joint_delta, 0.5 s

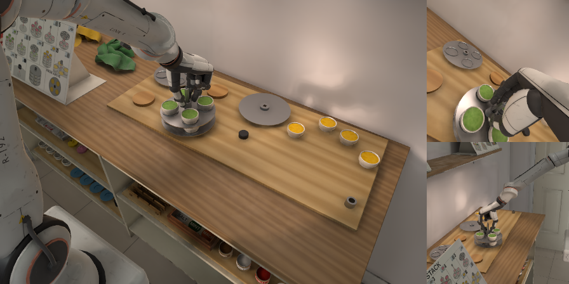R joints -14 12 115 -34 22 33, 644 136 958, 1 0 -100, 100 0 1, 21, tips 22 44 176, 34 86 178, 9 87 178, -14 61 80, -31 60 72. Torso joints 505. Base. Camera 55 -348 1514, 60 39 -70, 55 -83 1

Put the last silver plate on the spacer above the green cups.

R459502458481560513502t500501500i500502500m500502500r500496510l501496509 B500500500
